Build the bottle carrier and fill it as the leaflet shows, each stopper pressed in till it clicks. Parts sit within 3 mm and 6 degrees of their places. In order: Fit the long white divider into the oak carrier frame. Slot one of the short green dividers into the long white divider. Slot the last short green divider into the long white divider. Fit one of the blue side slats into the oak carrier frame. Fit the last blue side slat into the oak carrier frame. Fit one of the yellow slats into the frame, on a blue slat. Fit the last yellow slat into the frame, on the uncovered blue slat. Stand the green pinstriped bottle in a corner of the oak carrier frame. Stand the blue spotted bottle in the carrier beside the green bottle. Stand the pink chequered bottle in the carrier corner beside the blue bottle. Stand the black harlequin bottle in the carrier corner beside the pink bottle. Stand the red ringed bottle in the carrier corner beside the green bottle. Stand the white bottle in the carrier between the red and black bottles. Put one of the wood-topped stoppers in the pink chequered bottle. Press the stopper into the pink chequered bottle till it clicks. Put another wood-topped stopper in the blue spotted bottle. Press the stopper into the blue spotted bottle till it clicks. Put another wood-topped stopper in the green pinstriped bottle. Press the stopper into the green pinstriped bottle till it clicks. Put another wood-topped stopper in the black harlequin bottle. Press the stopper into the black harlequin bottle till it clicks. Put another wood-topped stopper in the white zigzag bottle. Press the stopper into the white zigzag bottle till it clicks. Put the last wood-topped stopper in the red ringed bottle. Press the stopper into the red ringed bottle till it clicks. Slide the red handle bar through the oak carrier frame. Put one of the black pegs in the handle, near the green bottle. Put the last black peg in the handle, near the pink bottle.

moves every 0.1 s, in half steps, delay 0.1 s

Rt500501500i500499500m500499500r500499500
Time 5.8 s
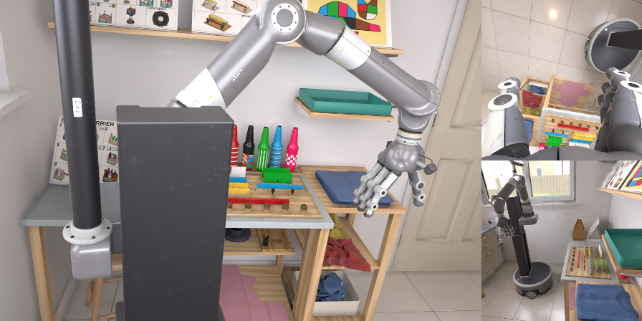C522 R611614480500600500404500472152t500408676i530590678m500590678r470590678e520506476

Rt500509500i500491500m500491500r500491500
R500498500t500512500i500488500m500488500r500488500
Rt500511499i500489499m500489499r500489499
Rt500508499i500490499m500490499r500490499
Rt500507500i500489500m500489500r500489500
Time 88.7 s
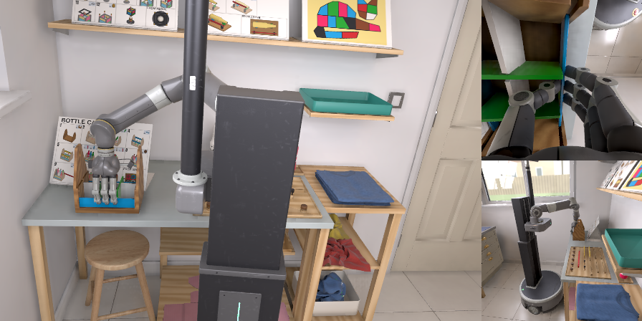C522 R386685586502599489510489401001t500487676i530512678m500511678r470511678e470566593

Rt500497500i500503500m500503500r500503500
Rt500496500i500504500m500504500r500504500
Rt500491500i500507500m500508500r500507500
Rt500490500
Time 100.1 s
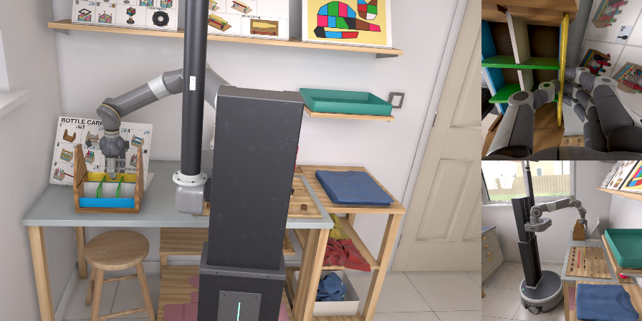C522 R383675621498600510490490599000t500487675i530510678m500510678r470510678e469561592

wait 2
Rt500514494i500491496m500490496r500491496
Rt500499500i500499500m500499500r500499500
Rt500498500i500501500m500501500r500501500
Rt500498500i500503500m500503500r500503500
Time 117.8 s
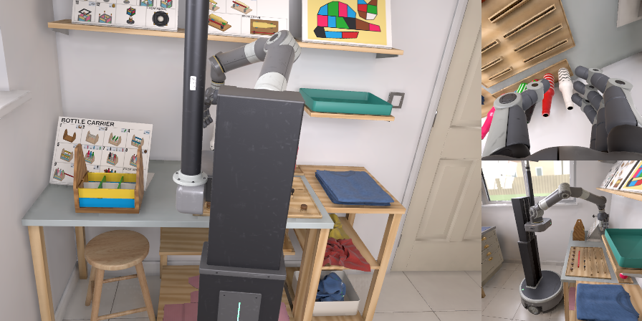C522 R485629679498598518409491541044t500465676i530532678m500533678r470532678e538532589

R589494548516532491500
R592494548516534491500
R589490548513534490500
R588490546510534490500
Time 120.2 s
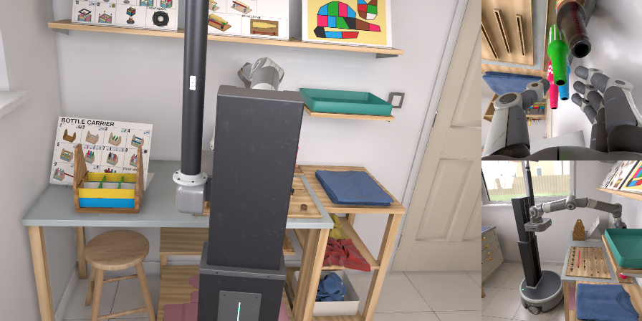C522 R545637711540590520472491596044t500465676i530532678m500533678r470532678e529557601

R500530497
R500530500
R500526500
R500516500
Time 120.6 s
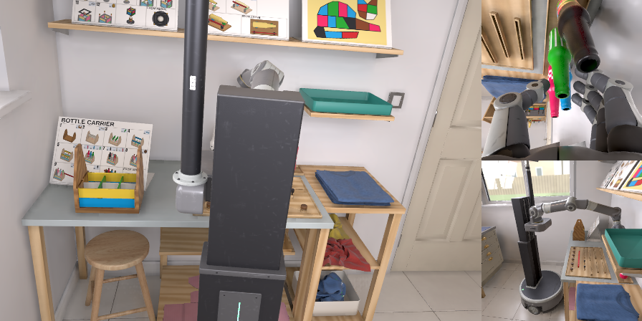C522 R545644711540590520472491596044t500465676i530532678m500533678r470532678e529560602

R500504500
hold
hold
Rt500510500m500490500
Rm500486498
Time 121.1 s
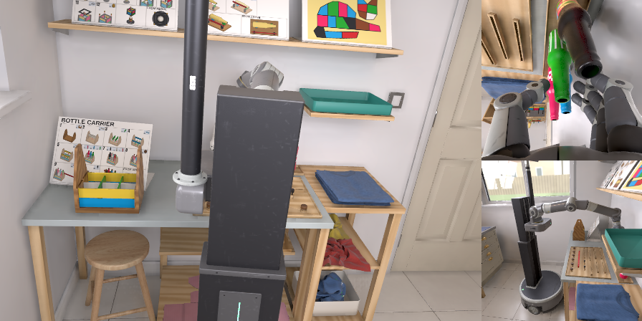C522 R545645711540590520472491596044t500465676i530532678m500533678r470532678e529561602

Rm500486498
Rm500485497
Rt500505499m500485495
Rt500507499m500485495
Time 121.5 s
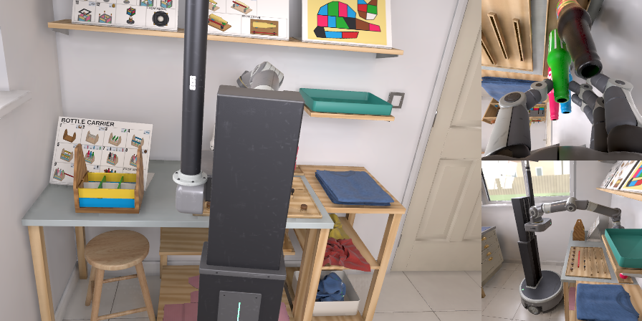C522 R545645711540590520472491596026t500472677i530532678m500522678r470532678e529561602

Rt500511498
Rt500514496
Rt500516495
Rt500517493
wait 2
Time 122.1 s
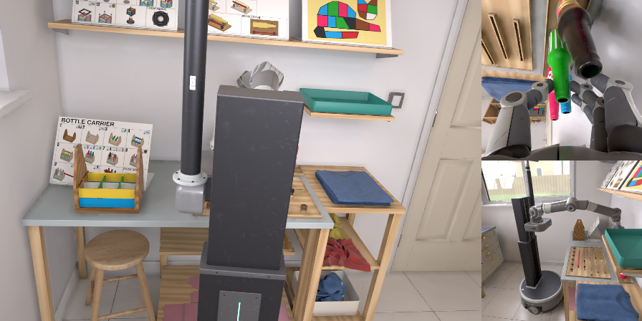C522 R545645711540590520472491596025t500475676i530532678m500523678r470532678e529561602

R500492500
R500482500
R502470499
R500462497
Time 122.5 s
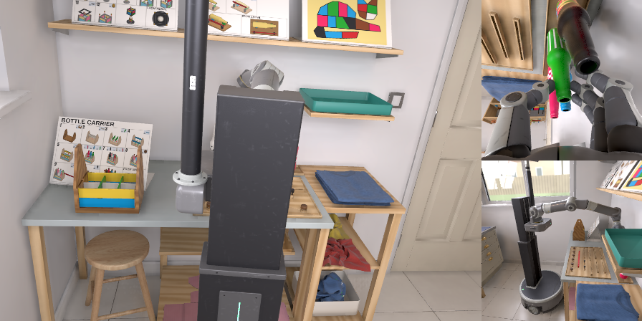C522 R545643711540590520472491596024t500477675i530532678m500525679r470532678e529560602

R500460490499500498500
R501460484
R499464476e521456481
R495468466
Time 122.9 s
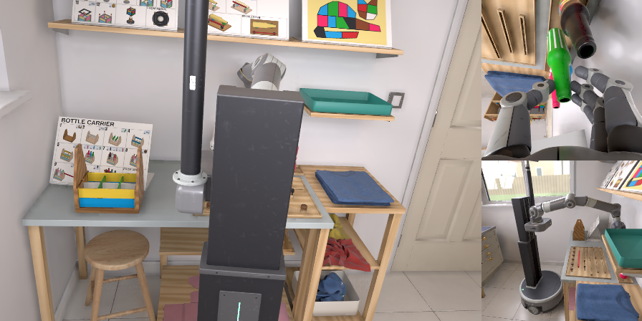C522 R545634709540589520472492596024t500477675i530532678m500525679r470532678e530553600

R487472457
R478474449
R467474440
R456476435
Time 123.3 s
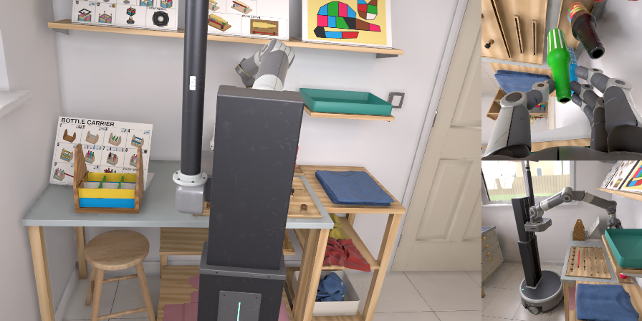C522 R541629699540589520472491596024t500477675i530532678m500525679r470532678e535540594

R443478435e500444467
R432480436e494452469
R423480438498500501500
R415480441
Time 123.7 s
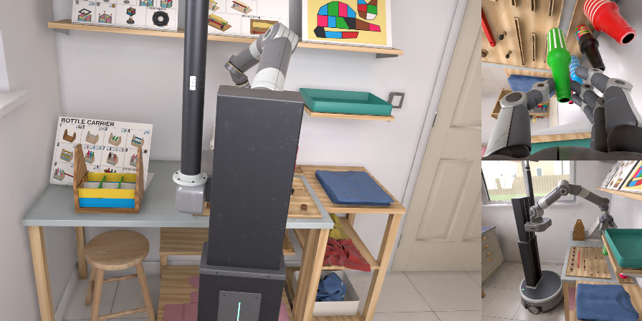C522 R528624684540589520472491595024t500477675i530532678m500525679r470532678e535526586

R409480443500502500500
R404480447
R403478451500504500500e464480489
R404476453
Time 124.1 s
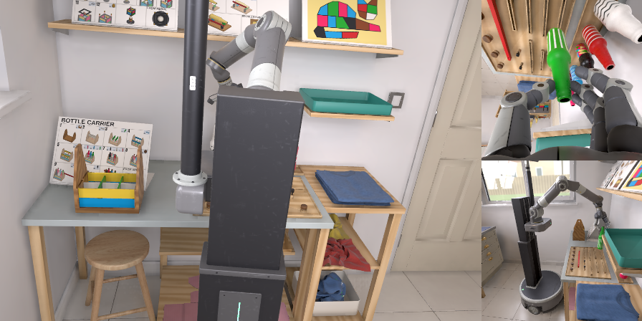C522 R508620672540589521472490596024t500477675i530532678m500525679r470532678e528518581

R403478455498504501500
R403476458498504501500
R400478461498504501500
R401476462500504500500e450500500
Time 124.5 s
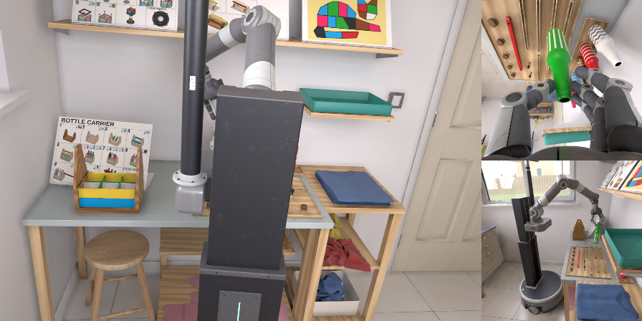C522 R486615662540589520475490596024t500477675i530532678m500525679r470532678e518514580

R401478462500504500500e450504503
R399480463500504500500e444508502
R398478465500504500500
R398480465
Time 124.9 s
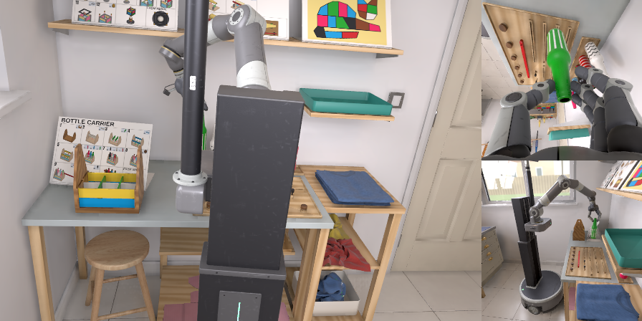C522 R463610654541589519478490597024t500477675i530532678m500525679r470532678e506515580

R401482465500502500500
R399482466
R396482466500502500500e432524499
R398482465e430530498
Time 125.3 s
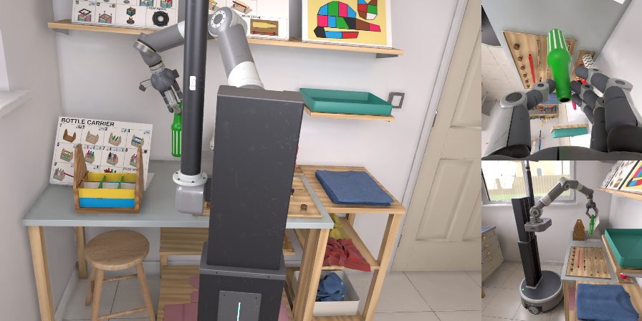C522 R440606647541589518480490597024t500477675i530532678m500525679r470532678e491518579

R402484467500502500500
R403486465500502500500
R407490463500502500500
R414496460500502500500
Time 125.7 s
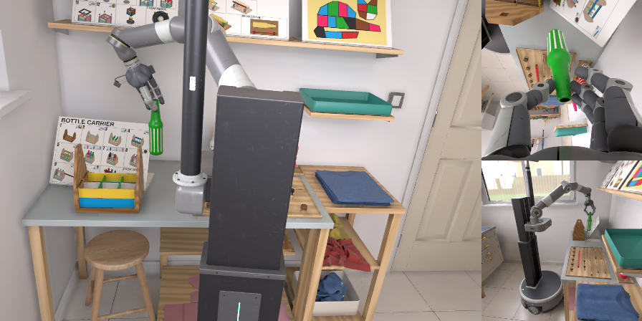C522 R418603639542589517482490598024t500477675i530532678m500525679r470532678e475525577

R427500457500502500500
R439502456500504500500
R454508452
R468514451501504502500e487504492
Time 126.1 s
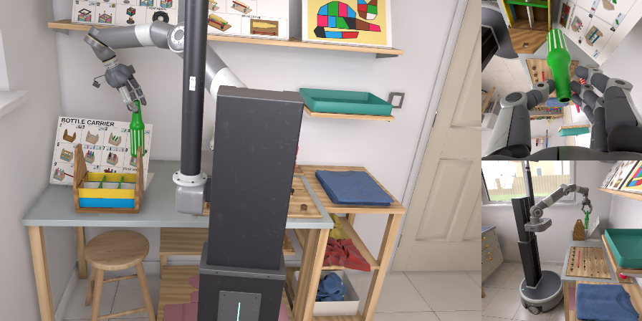C522 R402603629542589515485490598024t500477675i530532678m500525679r470532678e461531572

R484520452501506502500e499498498
R493524458500504500500e503496500
R498526461500504500500
R502528466
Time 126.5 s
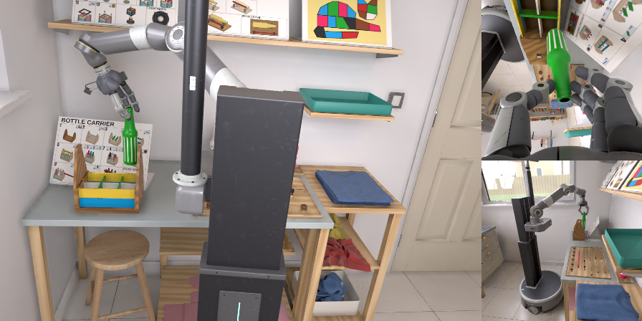C522 R399609619543589515488490599024t500477675i530532678m500525679r470532678e459531571

R506524475498504501500
R507520482
R504518489
R504514495
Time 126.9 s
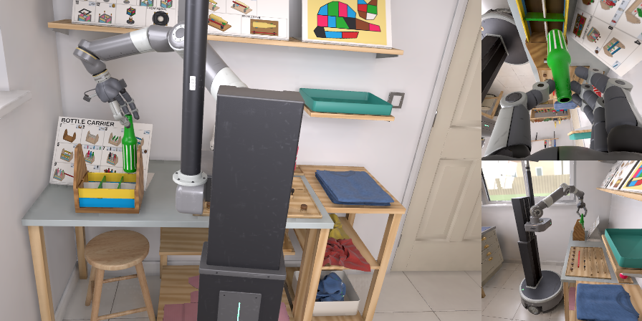C522 R400614614543589514490490599024t500477675i530532678m500525679r470532678e461531572

R502508499
hold
hold
hold
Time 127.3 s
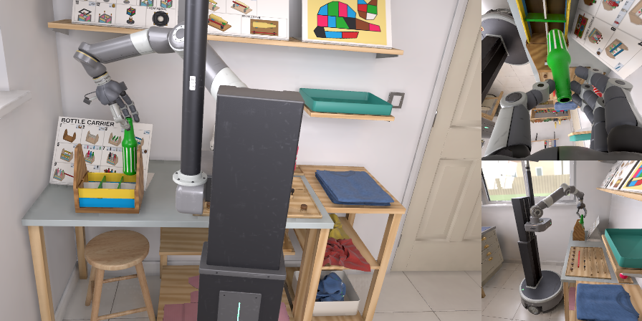C522 R400616614543589513490490599024t500477675i530532678m500525679r470532678e461531572

hold
hold
hold
hold
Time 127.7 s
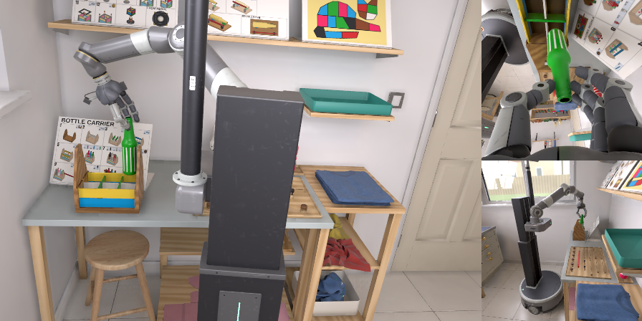C522 R400616614543590513490490599024t500477675i530532678m500525679r470532678e461531572

R502504499502500499500
R503512498503500500500
R503518498503500500500
R502520499
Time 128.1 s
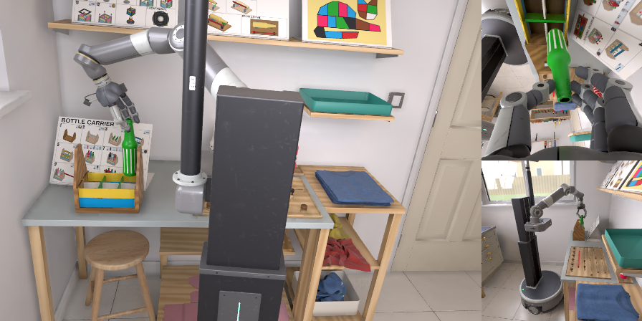C522 R400618614543589514490489599024t500477675i530532678m500525679r470532678e461531573

R500524500503500500500
R502528499
R503530498
R502532499501500502500
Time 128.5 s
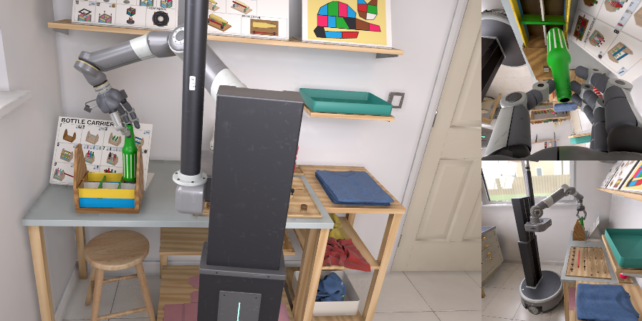C522 R400624614543589516490487599024t500477675i530532678m500525679r470532678e461533574

R500542500
R500550497e495528516
R500550497500500500500e496530515
R500542500
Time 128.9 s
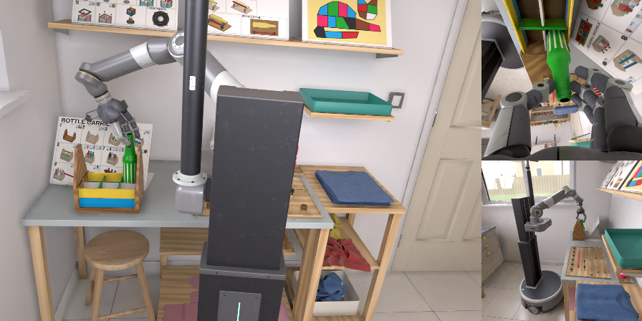C522 R400634613543589516490487599024t500477675i530532678m500525679r470532678e460537576

R500530500
R500518500
R502508499
R502502499
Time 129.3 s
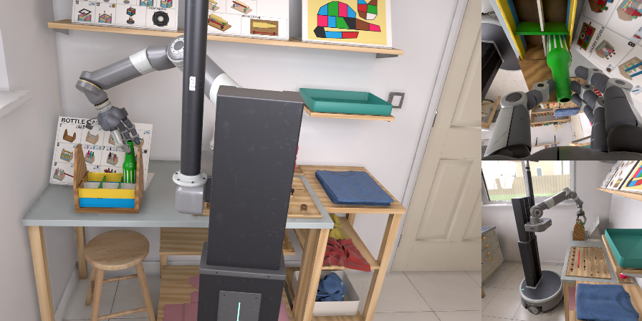C522 R400641613543589516490487599024t500477675i530532678m500525679r470532678e459542578

hold
R500498500
hold
hold
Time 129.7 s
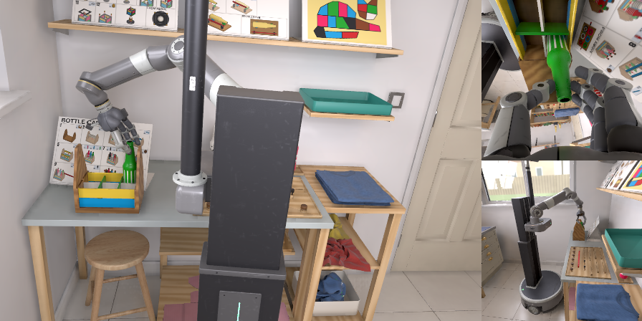C522 R400641613542589516490487599024t500477675i530532678m500525679r470532678e459542578

Rt500499501m500491498
Rt500501500m500499500
Rt500499500i500502500m500502500r500502500
Rt500499499i500503500m500503500r500503500
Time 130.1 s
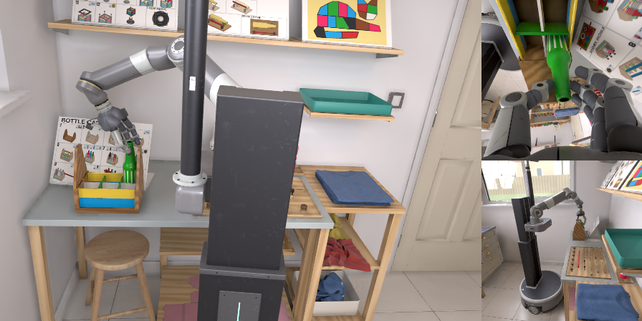C522 R400641613542589516490487599027t500475676i530532678m500525679r470532678e459542578

Rt500497499i500505500m500504499r500505500
R500498500t500491500m500507499
R500490500i500501500r500501500
R502476499i500497500m500504500r500497500
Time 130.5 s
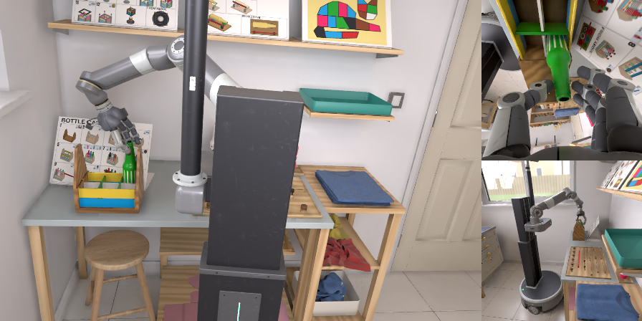C522 R400640613542589516490487599037t500471675i530537679m500531678r470537679e459542578

R503452500i500496500m500501500r500496500
R508434504500498500500
R532436519500492497500
R559450538499486496500t500499501m500499500e550456507
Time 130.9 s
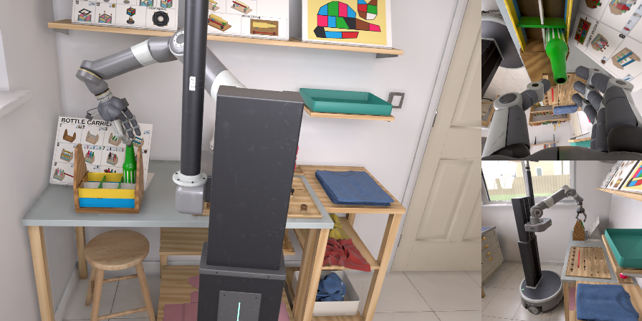C522 R402629614542589517488486598043t500467675i530533678m500533678r470533679e461536576

R580466552499484496500e565458516
R588480556499484496500e566462515
R588488556499486496500e565468513
R588492556499486496500e563472510
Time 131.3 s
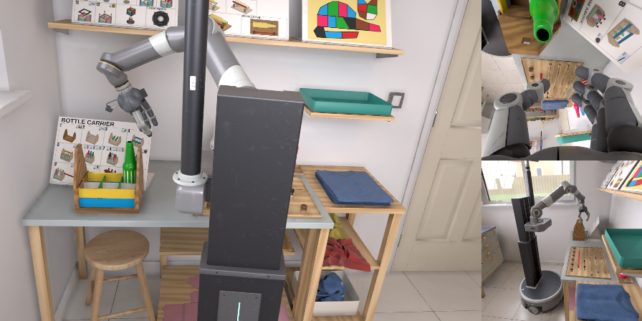C522 R420622626542588522476487596044t500466676i530533678m500533678r470533679e474526578

R589494558500486497500e562474508
R590496559502486496500e562476506
R589498558502488496500e559480505
R589498558500488497500
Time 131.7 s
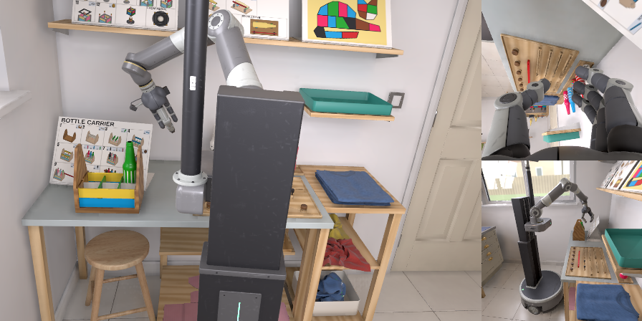C522 R439621639542587527465488593043t500466676i530533678m500532678r470533679e489520580

R589498558500486497500
R591498557500486497500
R591500557500488497500
R589500558502488496500e554494502
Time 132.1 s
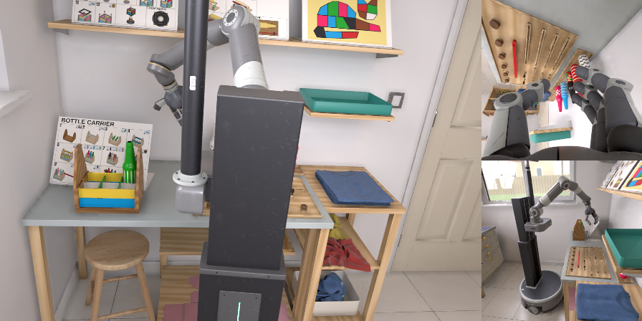C522 R459621652541586531456488589043t500466676i530533678m500532678r470533679e502516580

R589500558502486496500e555498503
R589500558500486497500
R589500558500486497500
R589500558503486498500
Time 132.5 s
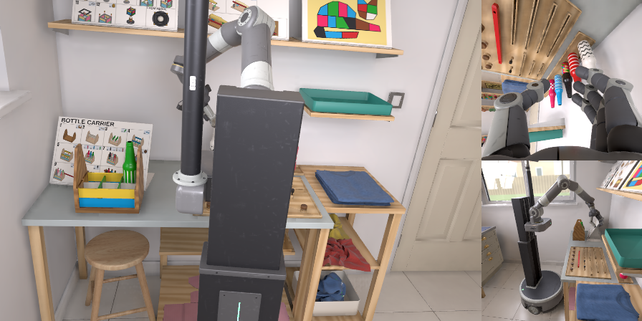C522 R480621665539585536446489584043t500466676i530533678m500532678r470533678e514515580

R589498558503486498500
R589498558503486498500e551506501
R590500559503486498500e552512503
R591502557500488497500e548514504
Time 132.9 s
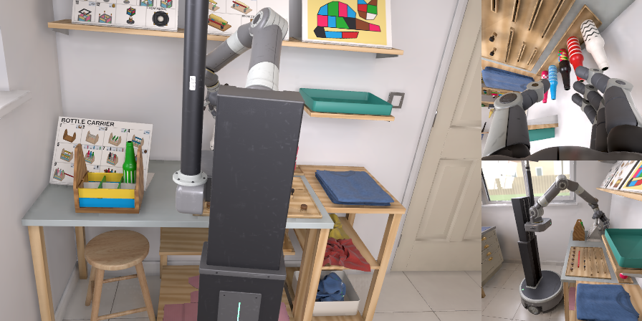C522 R499621678537583541437489577043t500466676i530533678m500532678r470533679e524516580

R591500557502488496500
R589500558503486498500
R588500556503486498500
R589500558503486498500
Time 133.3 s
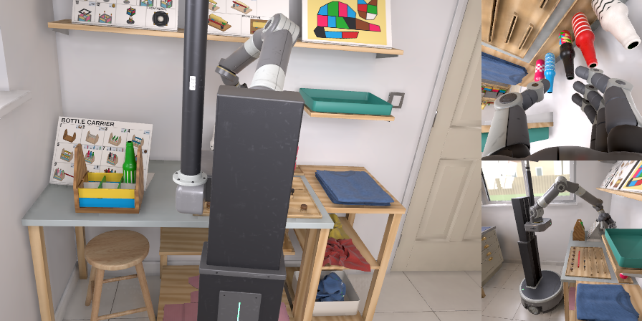C522 R520621691535582545430491570043t500466676i530533678m500532678r470533679e534519581

R589502558503486498500e550530507
R591504557503486498500e553536507
R591506557503486498500
R589508558503484498500
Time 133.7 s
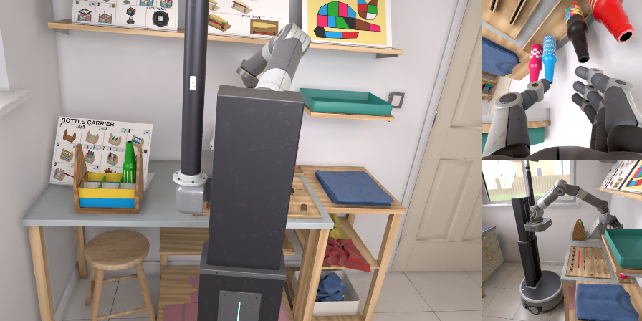C522 R540622704531581550422491562043t500466676i530533678m500532678r470533678e545526583

R586514557504484499500
R585520556504484499500
R568532544503484498500
R546540531503486498500
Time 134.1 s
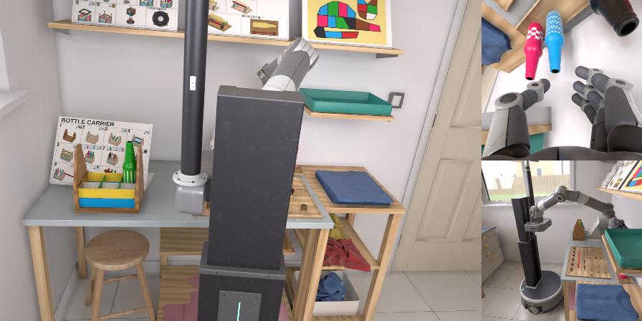C522 R559626716526580555415492552043t500466676i530533678m500532678r470533678e554537586

R522528516
R505512504
R496502498503500500500
hold
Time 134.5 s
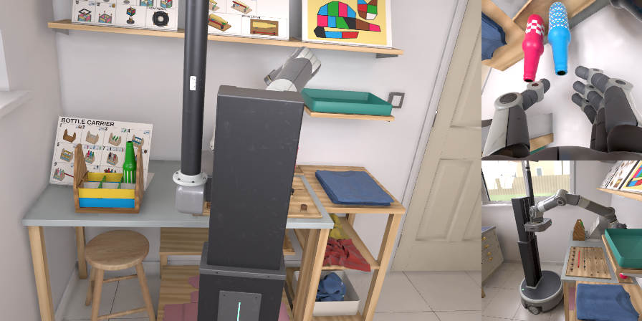C522 R563631719524579557413492548043t500466676i530533678m500532678r470533678e557543587

hold
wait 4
R498500501
hold
hold
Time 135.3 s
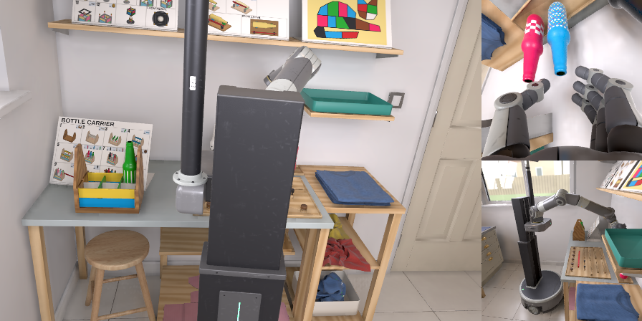C522 R563631719524579557413491548043t500466676i530533678m500532678r470533678e557543587

hold
R499514498e506510501
R499528498
R500534500
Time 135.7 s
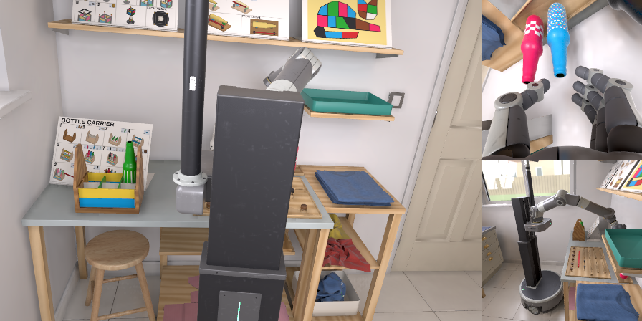C522 R563633719524579557413491548043t500466676i530533678m500532678r470533678e558544587

R501532502
R500532500
R500532497499498498500
R502530499
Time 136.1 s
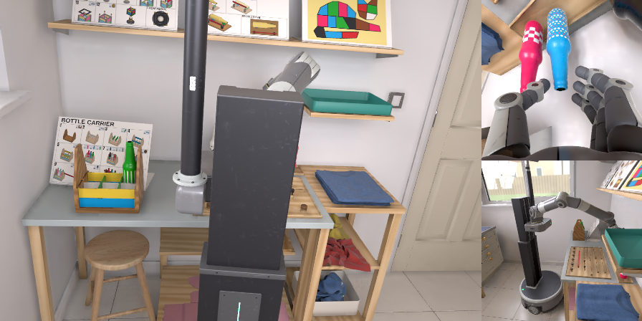C522 R563641719524579557413491548043t500466676i530533678m500532678r470533678e558548589

R500526500
R500516500
hold
hold
